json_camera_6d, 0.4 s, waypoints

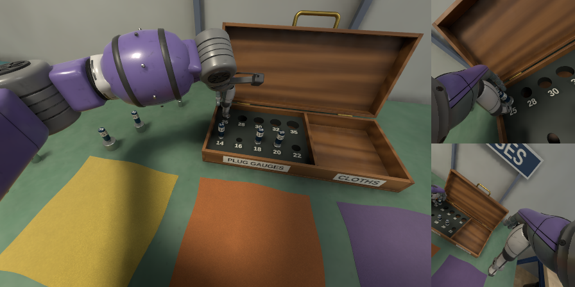R 390 -123 86, 0 66 75, 15 -74 65, 96, tips 15 -12 123, 21 106 124, 4 106 125, -13 107 122. L 32 -104 523, 2 64 77, -15 77 -63, 32, tips 15 -24 124, 21 -73 125, 3 -69 125, -13 -67 121. Base. Head 9 49. Camera 386, 0 -66 -75
{"right": {"position": [0.390, -0.123, 0.086], "rotation": [-0.989, -0.113, 0.100, 0.151, -0.742, 0.654], "gripper": 0.096, "thumb": [0.015, -0.012, 0.123], "index": [0.021, 0.106, 0.124], "middle": [0.004, 0.106, 0.125], "ring": [-0.013, 0.107, 0.122]}, "left": {"position": [0.032, -0.104, 0.523], "rotation": [0.989, 0.104, -0.109, -0.150, 0.765, -0.626], "gripper": 0.032, "thumb": [0.015, -0.024, 0.124], "index": [0.021, -0.073, 0.125], "middle": [0.003, -0.069, 0.125], "ring": [-0.013, -0.067, 0.121]}, "base": [0.000, 0.000, 0.000], "head": [0.151, 0.850]}

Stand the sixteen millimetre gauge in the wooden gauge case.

{"right": {"position": [0.390, -0.123, 0.086], "rotation": [-0.989, -0.113, 0.100, 0.151, -0.742, 0.653], "gripper": 0.096, "thumb": [0.015, -0.012, 0.123], "index": [0.021, 0.106, 0.124], "middle": [0.004, 0.106, 0.125], "ring": [-0.013, 0.107, 0.122]}, "left": {"position": [0.032, -0.104, 0.523], "rotation": [0.989, 0.104, -0.109, -0.150, 0.765, -0.626], "gripper": 0.042, "thumb": [0.015, -0.018, 0.124], "index": [0.021, -0.076, 0.126], "middle": [0.004, -0.075, 0.126], "ring": [-0.013, -0.075, 0.122]}, "base": [0.000, 0.000, 0.000], "head": [0.151, 0.849]}
